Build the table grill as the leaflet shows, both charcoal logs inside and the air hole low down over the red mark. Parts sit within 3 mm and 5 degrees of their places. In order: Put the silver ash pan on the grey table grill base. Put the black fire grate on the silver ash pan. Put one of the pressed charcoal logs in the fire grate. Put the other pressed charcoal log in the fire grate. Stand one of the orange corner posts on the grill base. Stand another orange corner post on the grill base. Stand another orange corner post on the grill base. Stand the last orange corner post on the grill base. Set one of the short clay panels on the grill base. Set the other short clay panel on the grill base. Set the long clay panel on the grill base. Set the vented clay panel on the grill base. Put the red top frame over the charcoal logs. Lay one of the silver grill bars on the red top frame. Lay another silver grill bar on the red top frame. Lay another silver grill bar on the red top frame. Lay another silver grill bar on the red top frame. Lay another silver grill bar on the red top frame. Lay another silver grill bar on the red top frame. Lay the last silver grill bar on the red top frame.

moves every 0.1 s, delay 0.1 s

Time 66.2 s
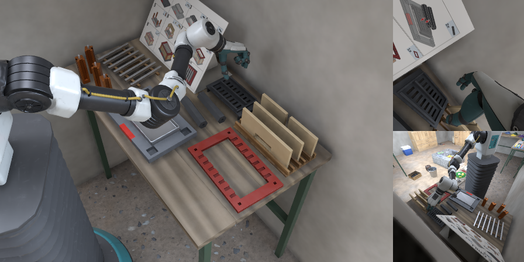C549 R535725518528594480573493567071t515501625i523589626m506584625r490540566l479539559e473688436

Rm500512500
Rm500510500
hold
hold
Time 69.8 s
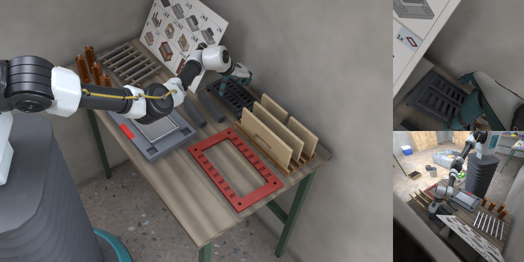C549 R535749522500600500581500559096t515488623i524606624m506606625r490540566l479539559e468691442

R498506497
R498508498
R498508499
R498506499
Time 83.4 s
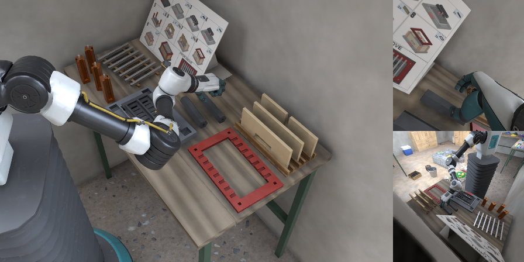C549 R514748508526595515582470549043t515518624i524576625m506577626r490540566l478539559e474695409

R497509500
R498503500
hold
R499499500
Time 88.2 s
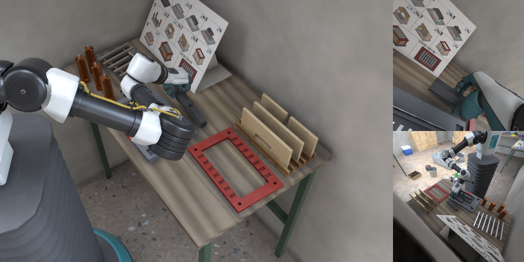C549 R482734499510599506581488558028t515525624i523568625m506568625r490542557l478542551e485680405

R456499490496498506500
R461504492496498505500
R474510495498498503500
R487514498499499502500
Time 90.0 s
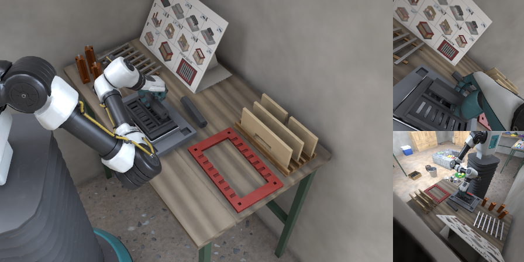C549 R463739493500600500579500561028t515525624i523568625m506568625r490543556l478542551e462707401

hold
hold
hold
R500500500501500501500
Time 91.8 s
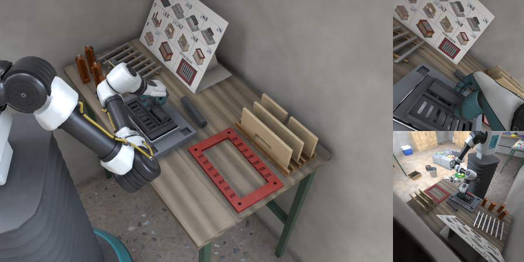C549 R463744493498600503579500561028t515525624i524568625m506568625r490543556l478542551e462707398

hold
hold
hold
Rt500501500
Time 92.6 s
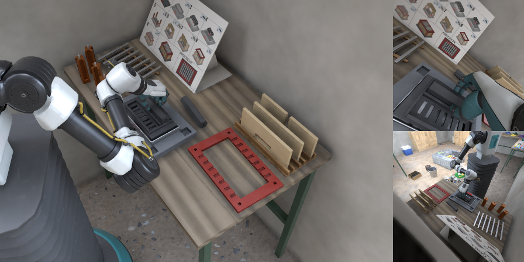C549 R463744493499600502579500561031t515524624i524570625m506570625r490543556l478542551e461707399

hold
R499499501499500500500
hold
hold
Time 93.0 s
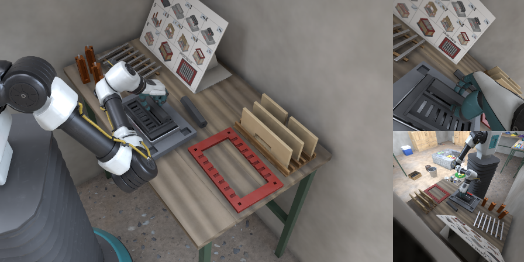C549 R463743493500600500579500561031t515524624i524570625m506570625r490543556l478542551e460708400

Ri500501500m500501500r500498503l500498503
Rt500504500i500495500m500495500r500497510l501497509
hold
Ri500495500
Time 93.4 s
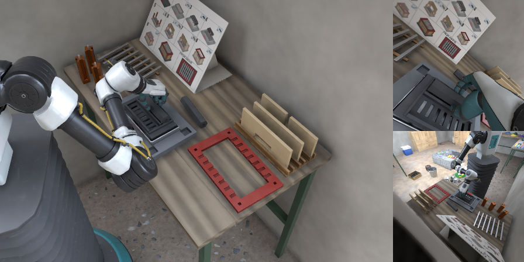C549 R463743493500600500579500561028t515525624i524568625m506568625r490540562l478539556e459709400

Rt500503500i500495500m500495500
Rt500503500i500495500m500495500
Rt500498500i500499500m500498500
Rt501504499i500499499m500499499l500500499
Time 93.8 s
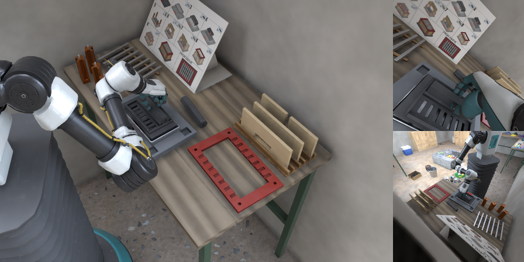C549 R463743493500600500579500561021t515527624i524563626m506563626r490540566l479539560e459709400

Rt501508498i499498498m500498498r500501498l500500498
Ri499497499r500500497l500500497
hold
Ri500497500r500500497l501501497
hold
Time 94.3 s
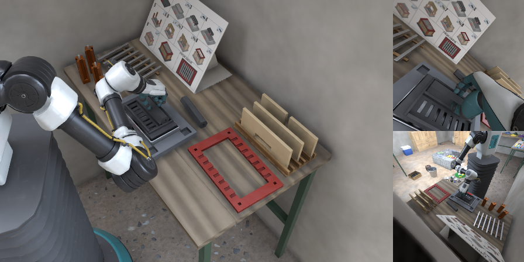C549 R463743493500600500579500561019t515528624i523563625m506563625r490540563l479539556e460708400

Rr500501498
Rt500504500i500498500l500500499
Rt500501500i500499500m500499500r500500501l500500501
Rt500498500i500502500m500502500
Rm500503500
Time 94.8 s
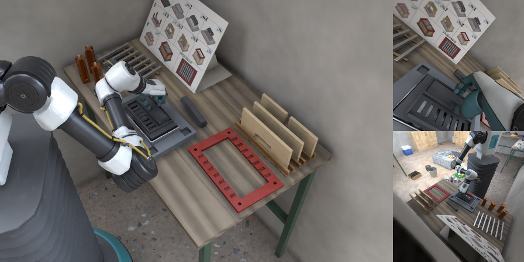C549 R463743493500600500579500561020t515528624i524563626m506563624r490541561l479540555e460708400

Ri500502500
hold
R498498500
R499496500
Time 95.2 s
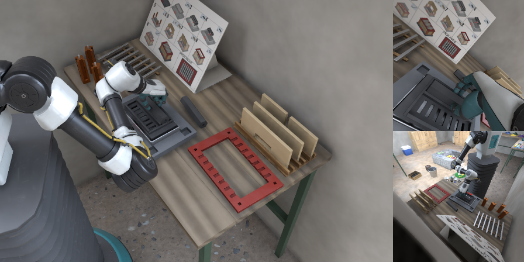C549 R463743493500600500579500561024t515526624i524565625m506566624r490540562l479540556e460708400

R499495501
R499494501i500502500m500501500r500500501l500499501
R498492501r500500502
R499491500i500502500m500502501l500500502
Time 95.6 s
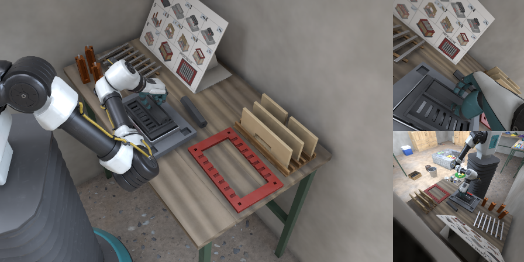C549 R463742493500600500579500561025t515526624i524566626m506566624r490540563l479539557e460708400

R499491500r500500502l500500502
Ri500501500r500500502
hold
Rl501500501
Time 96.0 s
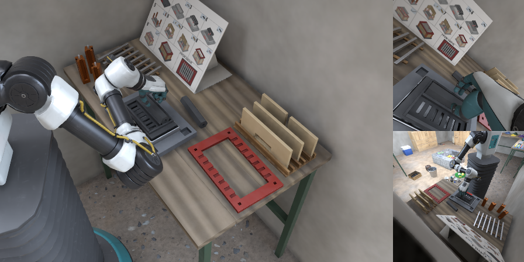C549 R463739493500600500579500561026t515526624i524568626m506568625r490540566l478539559e463706401

hold
R502497502501500499500t500491501i500508500m500509500
R512493504502502497500t500490501i500509500m500510500
R523490506503503494500t500491500i500508500
R533488509504504493500
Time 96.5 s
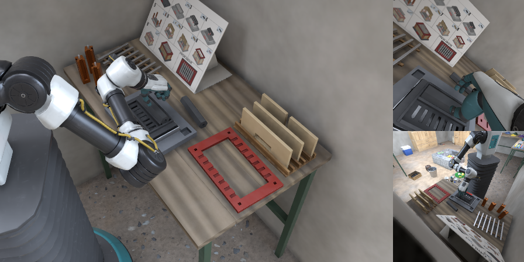C549 R468737495504600502580495559044t515518625i524576626m506577625r490540566l479539559e468702401

R540488510505504492500
R543491511506505491500
R542498511506505491500
R537511510506505491500
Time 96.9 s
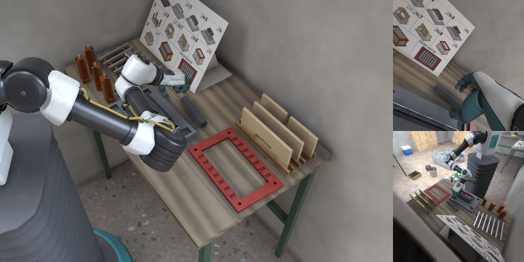C549 R485734499515599509583483554046t515516624i524577626m506578625r490540566l479539559e479689403

R530522508505504492500
R519530505504504494500
R509531503503503495500
R502527501
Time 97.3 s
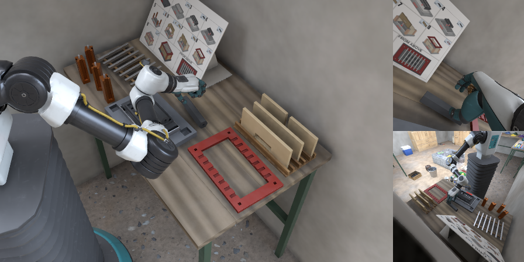C549 R497744502524596514584472547046t515516624i524577626m506578625r490540566l479539559e473697403

R499518500501500498500
R499510500
R499505500
hold
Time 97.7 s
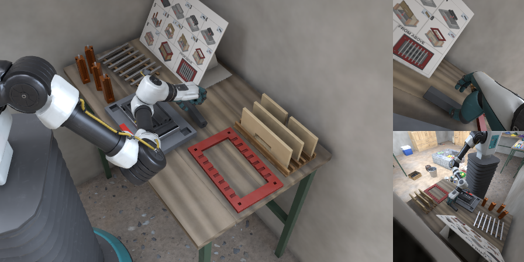C549 R497751502527595515583469547046t515516624i524577626m506578625r490540566l479539559e465704403

R498500500
hold
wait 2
R499500499
R499503499
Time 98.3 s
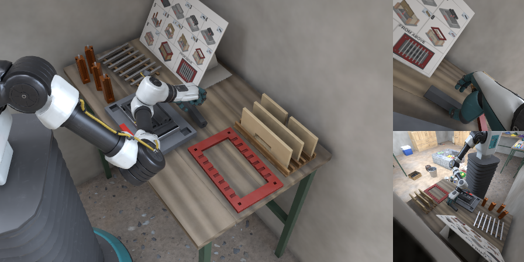C549 R497752502527595515583469547046t515516624i524577626m506578625r490540566l479539559e464705403

R499508499
R499511500
R499511500
R499509500
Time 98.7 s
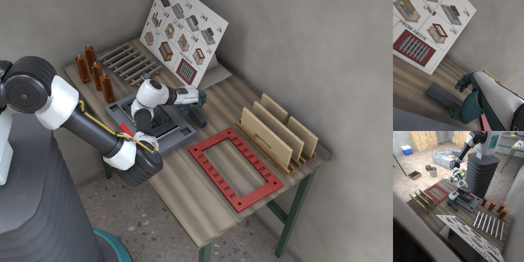C549 R497755502527595515583469547046t515516624i524577626m506578625r490540566l479539559e462707403

R499507500
R499505501
R499503500
hold
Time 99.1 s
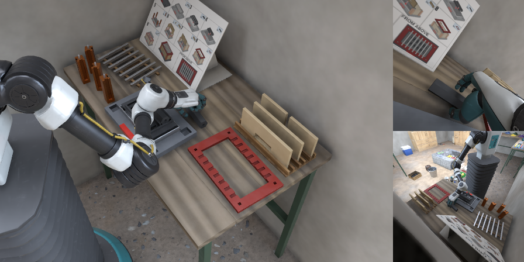C549 R497759502527595515583469547046t515516624i524577626m506578625r490540566l479539559e460708403

hold
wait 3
R500498500
hold
hold
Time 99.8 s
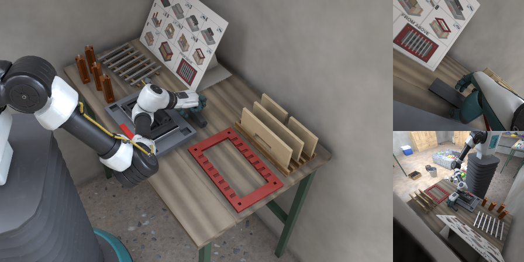C549 R497760502527595515583469547046t515516624i524577626m506578625r490540566l479539559e460709403

hold
Rt500506500i500495500m500495500
hold
Ri500494500m500495500
Rt500504500i500494500m500495500
Rt500503500i500494500m500495500
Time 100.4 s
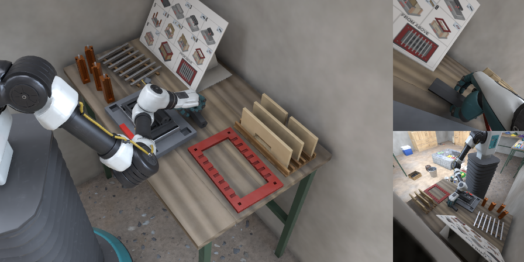C549 R497760502527595515583469547036t515521624i524572626m506573625r490540566l479539559e460708403

Rt500500501i500494500m500495500
Rt500498500i500499500m500495500
Rm500494500
Rt500503499i500498499m500499499
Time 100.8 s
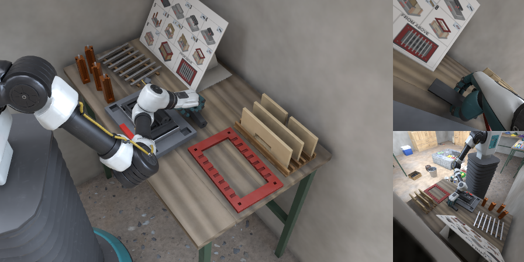C549 R497760502527595515583469547031t515521625i524567626m506567626r490540566l479539559e460708403

Rt501511499i499494499m500498499r500500499l500500499
Rt501518497i499491498m500496498r500500497l500500497
Rt502520495i499491497m500493497
R499493501i499490497m500492497r500500497
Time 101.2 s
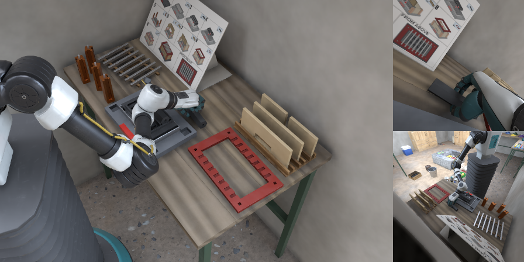C549 R497760502527595515583469547029t515523625i524566626m506567625r490540565l479539558e460708403

R499484500i499489497m499491496r500500497l501501498
R495472499499499501500m499491497l501501498
R488463496499498502500r500500497l501501498
R477460493498497502500r500500497l500500498
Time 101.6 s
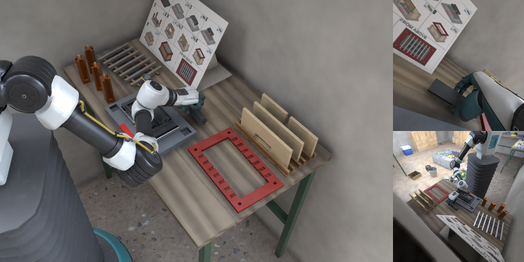C549 R496752502526595515583470548028t515523624i524566625m506566625r490540561l479540555e466703401

R466462489498497503500
R458468486497496504500i498490497r500501497l500500498
R453474485497496504500
R451481484497496504500
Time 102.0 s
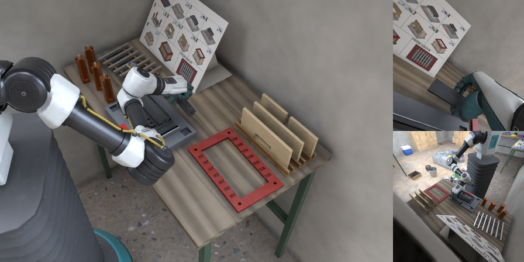C549 R484739497521597514582475552028t515523624i524565625m506566625r490540558l479540553e471698398

R450486484497496505500r499501499l500501499
R451492485497496505500
R454499486497496504500
R465506490498497503500t502518496r500501499l500501499
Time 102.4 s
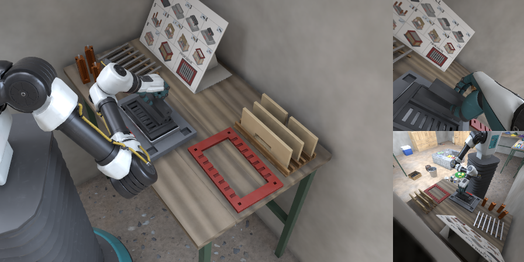C549 R464733490515598511580482557028t515523624i524566625m506566625r490542557l478541552e456710394

R480512495499498502500
R491513498499499501500
R497510499
R498504500
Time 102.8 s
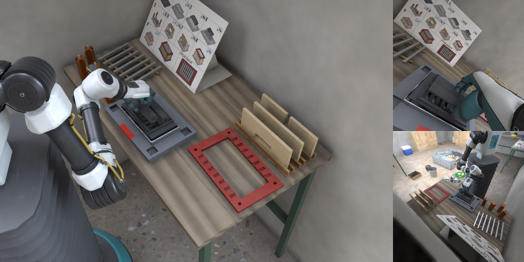C549 R454738486511599509578486560028t515523624i524566625m506566625r490542556l478542551e439718391

R498501500500499500500
hold
hold
hold
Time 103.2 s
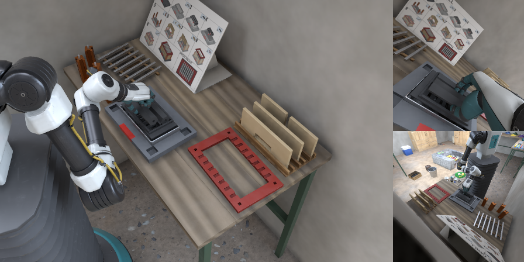C549 R454739486511599509578486561028t515523624i524566625m506566625r490542556l478542551e439718390

hold
R500500501500501500500
R501502502499502500500
R500505502
R499506501
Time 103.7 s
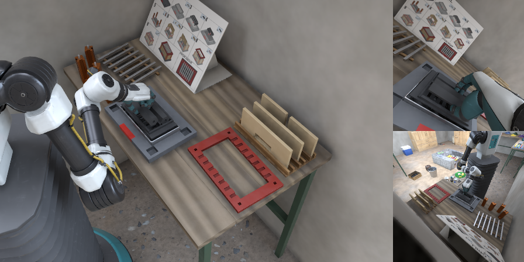C549 R454740486511599508579486560028t515523624i524566625m506566625r490542556l478542551e439718391

R498505501
R499504500
R499503500
R499502500
